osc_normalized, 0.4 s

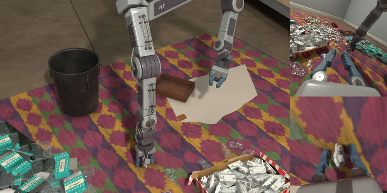R 215 -326 36, 0 0 -100, -50 -87 0, 48. L 291 46 277, 29 -95 -13, -95 -30 9, 14. Base. Camera 782 -1037 1090, -50 61 -61, 76 64 2

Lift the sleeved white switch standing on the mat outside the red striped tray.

[-0.001, 0.000, 0.003, 0.000, -0.001, -0.003, 0.91, 0.000, 0.000, 0.000, 0.000, 0.000, 0.000, 0.62, 0.000, 0.000, 0.000]
